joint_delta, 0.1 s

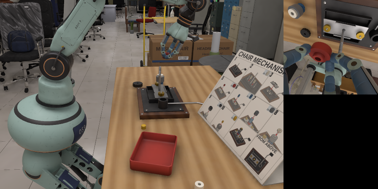R joints -14 20 76 8 97 113, 407 143 1052, -43 7 -90, -16 -99 0, 25, tips 0 -49 146, 5 2 147, -6 1 147. Torso joints 194. Base. Camera 454 -907 1304, -14 91 -39, 99 15 0

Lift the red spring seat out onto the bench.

R471554453538464613498t500508499i487494492m513494492 B500500500
